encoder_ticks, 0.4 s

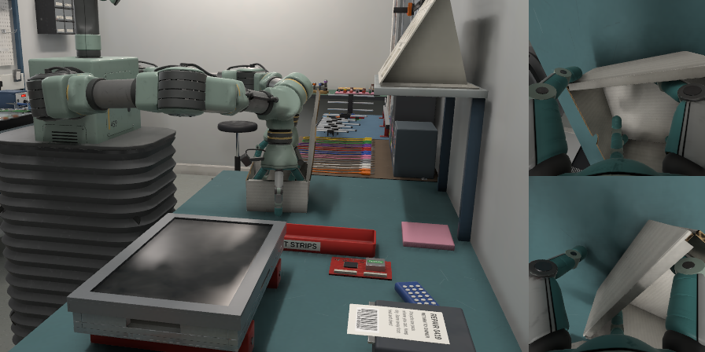R joints 96 21 -104 84 -115 98 112, 553 -112 19, 1 -5 -100, -16 99 -6, 98, tips 0 -55 147, 52 24 146, -51 31 146. L joints 91 13 -91 75 -124 127 40, 503 62 51, -26 9 -96, 89 40 -20, 106, tips 0 59 147, 55 -30 146, -53 -31 147. Torso joints 268. Base. Camera 755 -1368 404, -18 95 -24, 98 19 1
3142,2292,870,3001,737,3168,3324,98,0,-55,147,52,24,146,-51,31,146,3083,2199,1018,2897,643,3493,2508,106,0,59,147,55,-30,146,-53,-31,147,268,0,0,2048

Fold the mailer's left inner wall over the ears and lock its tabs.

3128,2279,849,2997,717,3165,3341,83,0,-55,147,42,30,148,-42,21,148,3124,2172,976,2801,687,3554,2408,107,0,63,146,52,-31,146,-53,-31,146,268,0,0,2048
